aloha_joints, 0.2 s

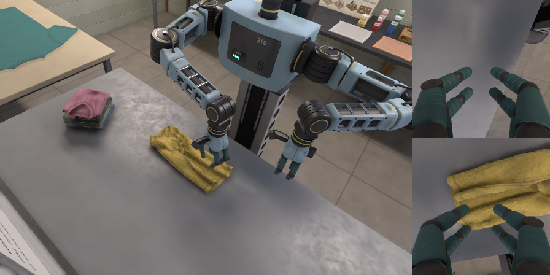R joints 87 -2 -99 81 -93 80 8, 416 96 84, 3 1 -100, -25 -97 -2, 34, tips 18 -25 131, 19 25 131, -19 25 131, -19 -25 131. L joints 91 92 -91 137 -92 88 -123, 332 317 146, 4 0 -100, -98 -21 -4, 27, tips 19 22 131, 19 -21 131, -19 -21 131, -19 21 131. Torso joints 681. Base. Camera 886 377 787, -56 -38 -74, -63 77 9
[1.582, 1.611, -1.596, 2.397, -1.609, 1.534, -2.141, 0.24, 0.019, 0.022, 0.131, 0.019, -0.021, 0.131, -0.019, -0.021, 0.131, -0.019, 0.021, 0.131, 1.526, -0.027, -1.727, 1.411, -1.619, 1.396, 0.133, 0.31, 0.018, -0.025, 0.131, 0.019, 0.025, 0.131, -0.019, 0.025, 0.131, -0.019, -0.025, 0.131, 0.681, 0.000, 0.000, 0.000]

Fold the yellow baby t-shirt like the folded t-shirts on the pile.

[1.583, 1.662, -1.587, 2.395, -1.592, 1.555, -2.168, 0.24, 0.019, 0.022, 0.131, 0.019, -0.022, 0.131, -0.019, -0.022, 0.131, -0.019, 0.022, 0.131, 1.507, -0.100, -1.729, 1.302, -1.607, 1.399, -0.046, 0.30, 0.018, -0.025, 0.131, 0.019, 0.025, 0.131, -0.019, 0.025, 0.131, -0.019, -0.025, 0.131, 0.681, 0.000, 0.000, 0.000]
